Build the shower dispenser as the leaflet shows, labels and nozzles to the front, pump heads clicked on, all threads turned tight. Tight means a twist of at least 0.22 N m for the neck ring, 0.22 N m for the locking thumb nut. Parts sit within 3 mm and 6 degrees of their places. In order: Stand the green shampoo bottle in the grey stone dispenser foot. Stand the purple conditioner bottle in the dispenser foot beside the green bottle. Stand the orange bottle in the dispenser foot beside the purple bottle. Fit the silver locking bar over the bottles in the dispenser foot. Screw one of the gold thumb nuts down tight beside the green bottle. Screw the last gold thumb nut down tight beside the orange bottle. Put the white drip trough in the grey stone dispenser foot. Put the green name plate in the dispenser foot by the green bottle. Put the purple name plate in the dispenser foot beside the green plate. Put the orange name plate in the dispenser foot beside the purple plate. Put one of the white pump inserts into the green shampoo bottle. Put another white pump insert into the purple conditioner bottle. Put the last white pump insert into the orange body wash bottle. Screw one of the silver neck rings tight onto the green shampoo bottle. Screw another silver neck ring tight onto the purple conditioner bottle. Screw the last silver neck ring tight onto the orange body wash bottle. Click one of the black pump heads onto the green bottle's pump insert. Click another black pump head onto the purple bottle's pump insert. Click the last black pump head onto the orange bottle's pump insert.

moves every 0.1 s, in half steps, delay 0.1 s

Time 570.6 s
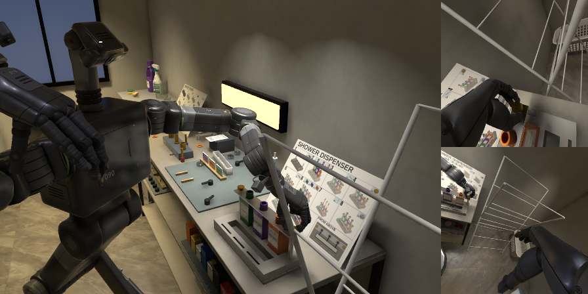C522 R444548352500600500600500500096t515488623i521606624m504606625r487607622l472604602e386565332 L549646452501600501412500548017t516469624i524436625m506437624r490460561l479461555e515592543

L498500500498586500500t500480493i498511497m499509497r500500497l500500498e494454528
L498500500498576500500t500481494i498510497m500508497l500500498e500456510
L500498502500572500500t500483494r500499498l500499498
L500498502500572500500t500483495i499509497m500508497
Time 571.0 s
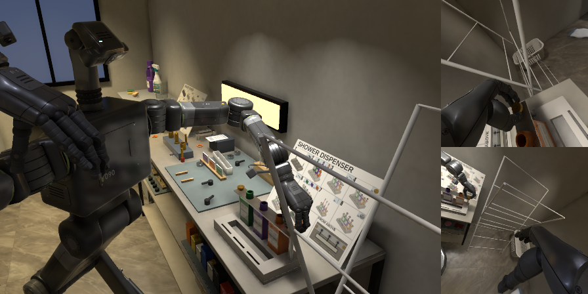C522 R444548352500600500600500500096t515488623i521606624m504606625r487607622l472604602e386565332 L549646452501600501456500590018t516469624i523435625m506437625r491460558l479460553e515584546

L500498502500570500500t500484495m500507497l500499499
L500498502500576500500t500483494m500508497r499499499l500499499
L498498502500584500500
L498500500500592500500t500482494i498510497r499499499
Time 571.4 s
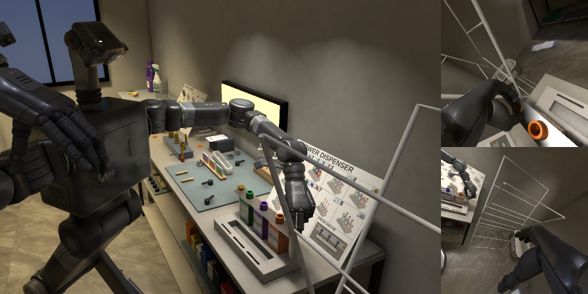C522 R444548352500600500600500500096t515488623i521606624m504606625r487607622l472604602e386565332 L550646451501600500509499600018t516469624i524435625m506437625r490459557l478459551e517588540

L498500500500598500500r500498499e523512417
L498498500500602500500t499486496i499508498m500506498
L498498500502604500500t499484495i499509498m500508497
L498500502502606500500t500481493i499510497m500509496
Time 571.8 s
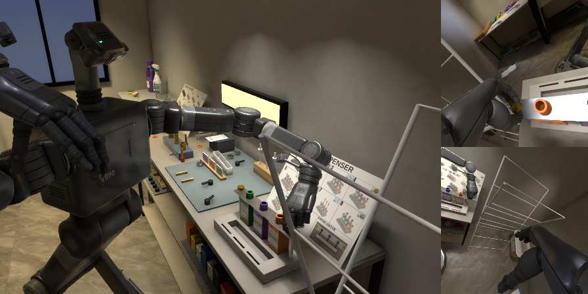C522 R445548352500600500600500500096t515488623i521606624m504606625r487607622l472604602e386565332 L550646451501600499572500569018t515469624i523435625m506437625r490457556l478458551e521591521

L498500502502604500500t500480493i499510497e503488379
L498498502502594500500t500487496i499507498m500506498
L498498502502564500500t500497499i500501500m500501500
L498498502502532498500t500501500i500499500m500499500
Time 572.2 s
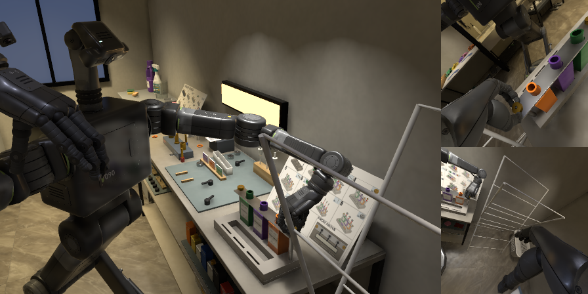C522 R444548351500600500600500500096t515488623i521606624m504606625r487607622l472604602e386565332 L549646451499600499600501506019t515470624i524436625m506437625r490457556l478458551e521589500

L501498504502514498500t499501500i500498500m500498500
Lt500501500i500498500m500497500
Lt500502500i500497500m500497500
Lt500503500i500497500m500496500
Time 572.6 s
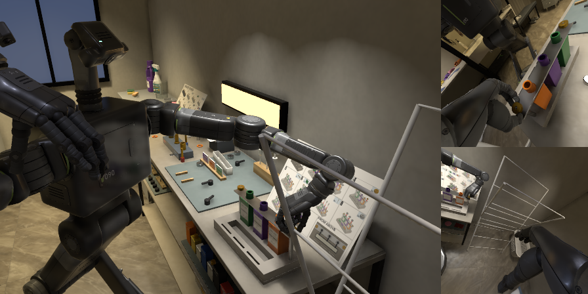C522 R444548352500600500600500500096t515488623i521606624m504606625r487607622l472604602e386565332 L550646451500600500600500496023t515472624i524433625m506435625r490457556l478458551e520589498

Li500499500
L498498502500484500500t500502500r500501504l500500502
L498498502500460500500i500499500m500499500l500501503
L499500504500432498500t500501500r500503504l501502506e508504574
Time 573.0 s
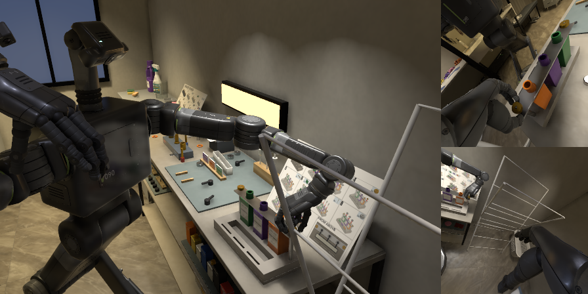C522 R444548351500600500600500500096t515488623i521606624m504606625r487607622l472604602e386565332 L550646451500600500600500504029t515475624i524432625m506431625r490458558l478459552e521589502

L499500506500408498500r500501505
L499498506498394500500r500501505l500500503
L499498504496390501500r500500504l500500502e488504625
L497496503498390500500l500500502
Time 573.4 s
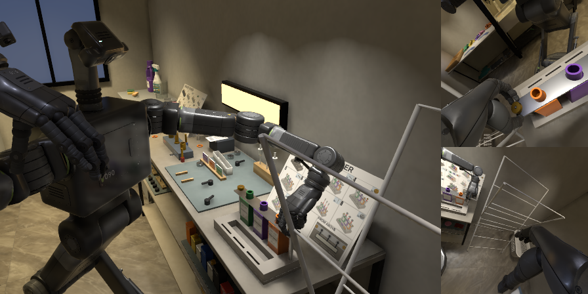C522 R444548352500600500600500500096t515488623i521606624m504606625r487607622l472604602e386565332 L550647451501600501575499566030t515476624i524430625m506431625r490460564l479460557e520590525

L497496503498390500500
L496496501496400499500e477476585
L497498503496414499500l500501501
L498498502498424498500
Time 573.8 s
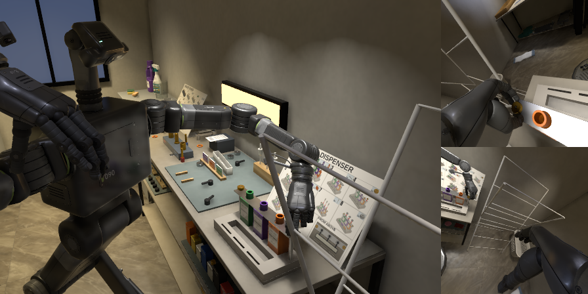C522 R444548352500600500600500500096t515488623i521606624m504606625r487607622l472604602e386565332 L549646452501600501509499600030t515476624i524430625m506431625r490460566l479460559e516586543

L498500500500428500500e493470524
L498498498498430500500e495482515
L498498500498432500500e494512511
L498498500498440500500t500496500i500504500m500504500e495528505
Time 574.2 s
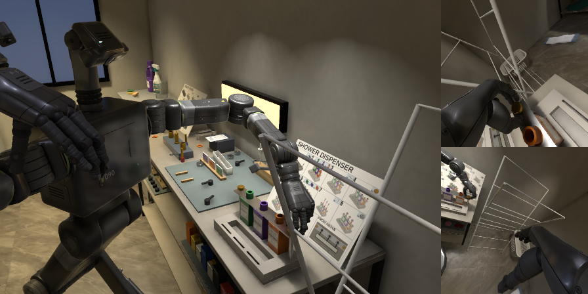C522 R444548352500600500600500500096t515488623i521606624m504606625r487607622l472604602e386565332 L549647452500600500459500591030t515476624i524430625m506431625r490460566l478461560e515584547

L500498502500456498500
L500496500500474498500t500496500i500504500m500504500
L500498500t500497500i500499500m500504500
Lt500501500i499500500m500499500
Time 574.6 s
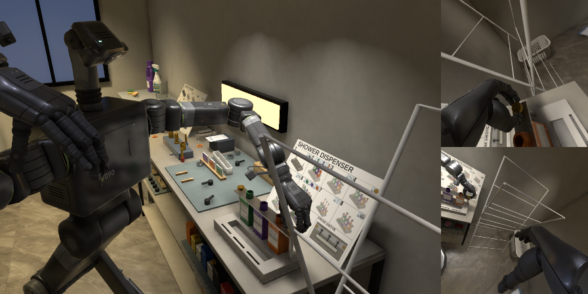C522 R444548352500600500600500500096t515488623i521606624m504606625r487607622l472604602e386565332 L549646451501600500435501576022t515472624i524434625m506435625r490460566l478461560e515586546

Lt501489497i499506499m500505498r500500499l501499498
L498498502500508500500t502480493i499511497m500509496r500500497
L500498502500522500500t502483495l501500497
L500498502500540500500t502481494i499511497m499509497r500500497l501500497
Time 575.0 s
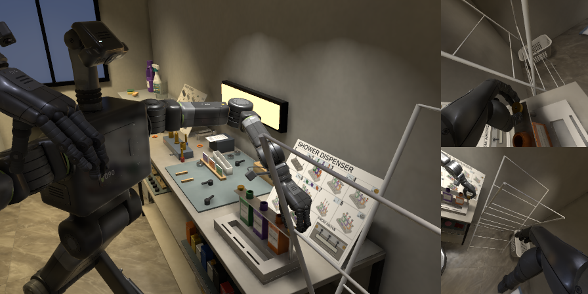C522 R444548352500600500600500500096t515488623i521606624m504606625r487607622l472604602e386565332 L549647452501600500438501579018t515469623i524435625m506436624r490460564l479460558e514586547

L498498502500558500500t502479492i498512496m499510496r500500497
L498498502500570500500t501480493i498511497m500509497r500500497l500500498
L500498502500574500500i498512496r500500497l500500498
L498498500500564500500t500489497i499507498m500505498r500500499l500500499
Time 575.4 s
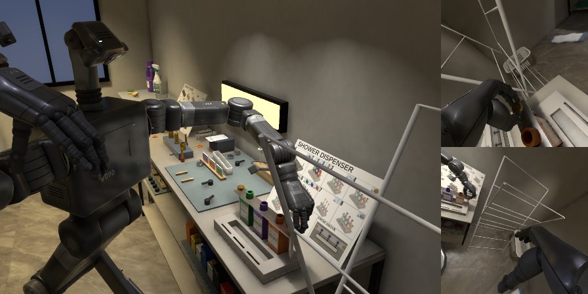C522 R444548352500600500600500500096t515488623i521606624m504606625r487607622l472604602e386565332 L549647452501600500477500597018t517468623i524434625m506437624r490460560l479461555e515587545

L498498500500542500500t499499500i500501500m499500500r500500501l500500501
L496498501500522500500t499501500i500499500m499499500
Lt498501500i500498500m500498500
Lt499501500i500498500m501497500r500500501
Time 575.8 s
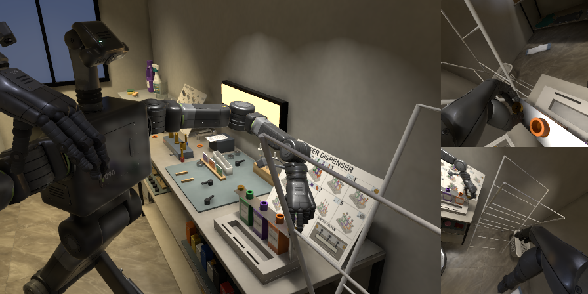C522 R445548352500600500600500500096t515488623i521606624m504606625r487607622l472604602e386565332 L549647451501600500503500600021t517470624i524433625m505436625r490460561l479461555e516588543

Lt499502500i500497500m501497500
Li500499500m500498500
L500498502500498500500
L500498502500482500500t500501500m500499500l501500501
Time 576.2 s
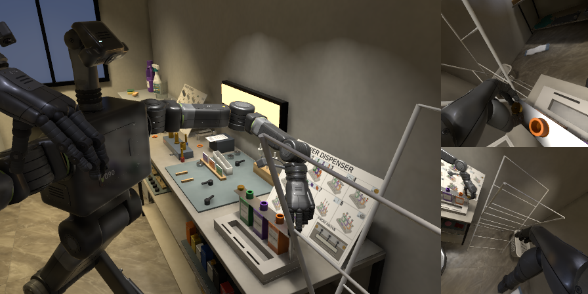C522 R444548352500600500600500500096t515488623i521606624m504606625r487607622l472604602e386565332 L549647451501600500503500600025t516472624i524431625m505433625r491460561l479461555e516588543

L500498502500464500500t499502500m501498500r500500502l500500502
L498498500500448500500t499503500i500499500r500500503
L498498500500436500500r500500503l500500502
L498498500498430500500t499502500l500500502e494504511
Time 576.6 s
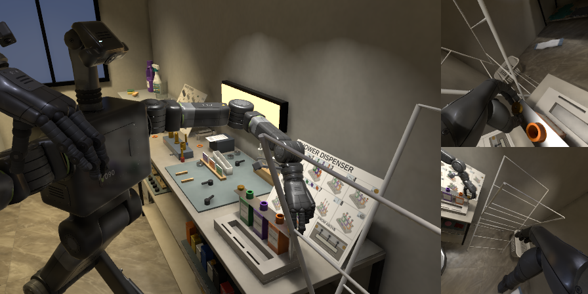C522 R444548352500600500600500500096t515488623i521606624m504606625r487607622l472604602e386565332 L549647452500600501474499597029t516474624i524431625m506431625r491460564l479461557e515586546

L498498498498424500500r499500502e496528501
L498500500500418500500
L500498500500416498500
L500496498500428498500t500496500i500505500m500504500
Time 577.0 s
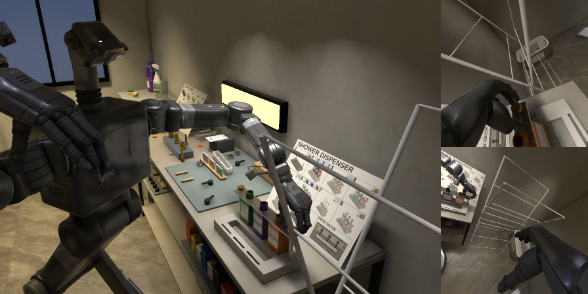C522 R444548352500600500600500500096t515488623i521606624m504606625r487607622l472604602e386565332 L549647451500600500427500568030t515476624i524430625m506431625r490460566l478461559e515591544

L500498500500452500500t500490500i500510500m500510500
L500498500500476500500t500497500i500501500m500501500
Lt501486496i499506498m500505498r500499498l501500499
Lt504471488i498512495m499512494r500500497l501500497
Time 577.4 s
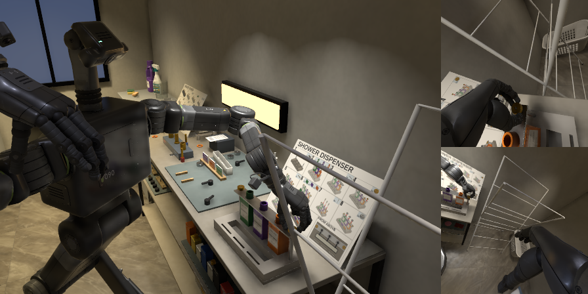C522 R444548352500600500600500500096t515488623i521606624m504606625r487607622l472604602e386565332 L549646451501600500409501543022t514472624i524435625m506435625r490460566l478461559e516592541

L500498502t506462481i497519493m499518491
Lt506464482r500500497l501500497
Lt506463481i497521492m499519491r500500497
Lt506463482l500500498
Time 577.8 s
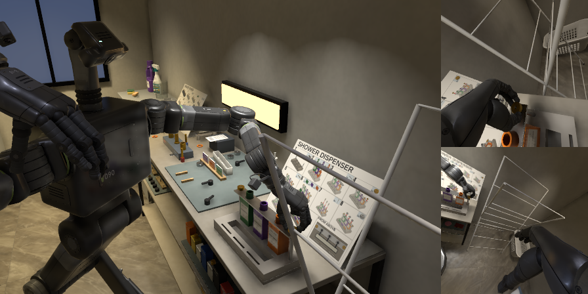C522 R444548352500600500600500500096t515488623i521606624m504606625r487607622l472604602e386565332 L549647451500600500410500543017t514468623i523436625m506436624r490460562l479460556e516592541

Lm500518492r500499497l500500498
Lt507463481l500499498
L500498502500504500500
L500498502500514500500r500499498l500499498
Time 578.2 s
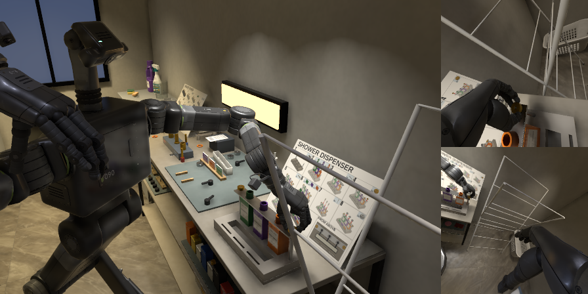C522 R444548352500600500600500500096t515488623i521606624m504606625r487607622l472604602e386565332 L549647451500600500410500543017t514468623i524436625m504437624r490460559l479460553e516592541

L498500502500524500500
L498500502500532500500
L498500502500538500500t504463482m501516492r500499499l500499499
L500498502500540500500t502469486i497518493m501513494r500499498
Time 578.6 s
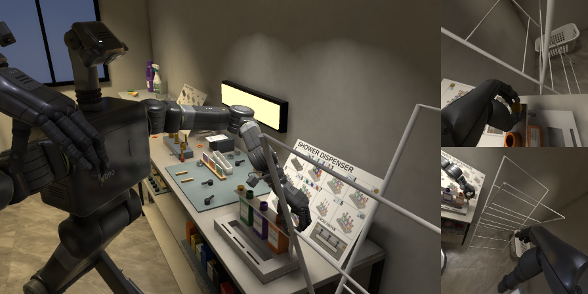C522 R444548352500600500600500500096t515488623i521606624m504606625r487607622l472604602e386565332 L549647451501600500420500560016t517468623i524436625m504438624r490459557l478459552e515591545

L500498500500538500500t500475490i497515495m501510496
L498498500500532500500t499472488i497517494m501512495r500499499
L498498500500526500500t499468485i497519493m501514494
L498500500500526500500t499464482i497521491m500516492
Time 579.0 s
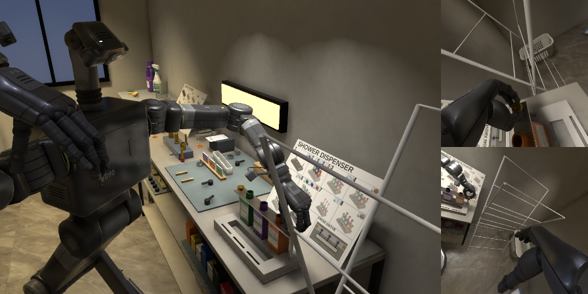C522 R444548352500600500600500500096t515488623i521606624m504606625r487607622l472604602e386565332 L549647452501600500437500578016t519468623i524436625m505438624r490458556l478458551e514590547

L498500500500526500500
L498498500500524500500i496520492
L498498500500524500500e502492500
L498498500500526500500
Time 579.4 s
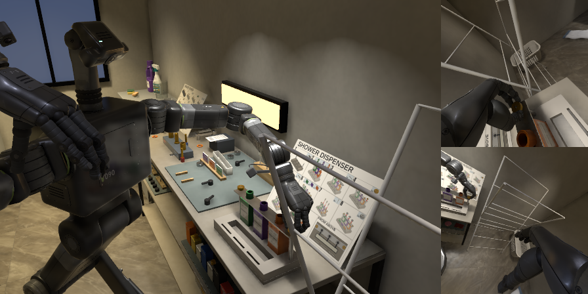C522 R444548352500600500600500500096t515488623i521606624m504606625r487607622l472604602e386565332 L549647452501600500452500588015t519467623i525437625m504438624r490457556l478458551e514589547

L498498500500526500500
L498498498500526502500t497465482i495520492
L496498499500526500500
L496498499500526500500
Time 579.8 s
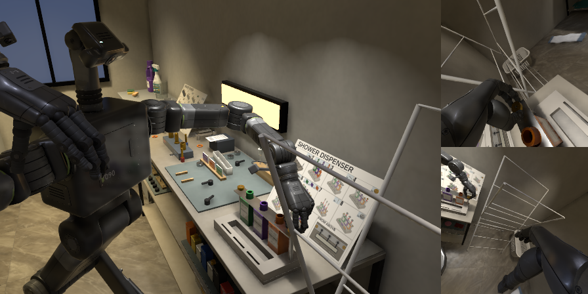C522 R444548352500600500600500500096t515488623i521606624m504606625r487607622l472604602e386565332 L549647452500600500469500595015t520467623i524436625m504439624r490457556l478458551e514589546

L496498501500526500500
L496498501500526500500t495465482i497521492
L496498499500526500500
L496498499500526500500
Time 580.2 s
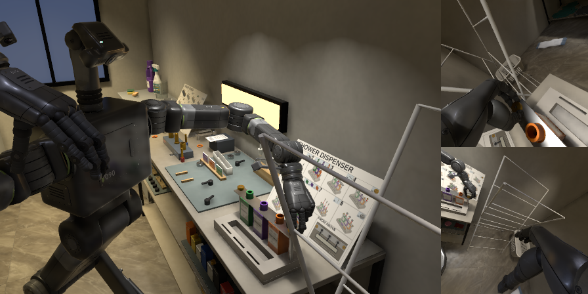C522 R445548352500600500600500500096t515488623i521606624m504606625r487607622l472604602e386565332 L549647452501600500487500599015t520467623i523436625m504439624r490457556l478458551e515591545

L496498499500522502500
Lt493465482i498522491
L494498499500506500500
hold
